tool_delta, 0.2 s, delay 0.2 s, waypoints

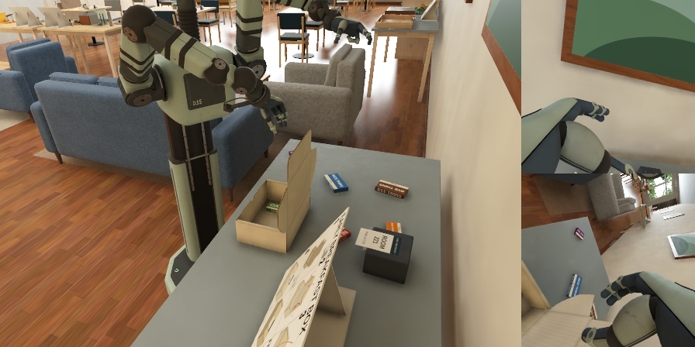R 38 442 990, 38 91 -16, 39 0 92, 43, tips 13 11 105, 20 67 105, 5 67 106, -8 34 55. L 274 234 1155, -7 44 -89, -100 -1 7, 81, tips 13 11 103, 20 -89 104, 5 -89 105, -9 -34 56. Base. Camera 761, -2 52 85, 100 4 0

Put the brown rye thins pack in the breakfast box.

R500500499500500500500t500500500i500500500m500501500r500500500 L497498500499500503500t500500500i500502501m500500500r500500500 B500500500
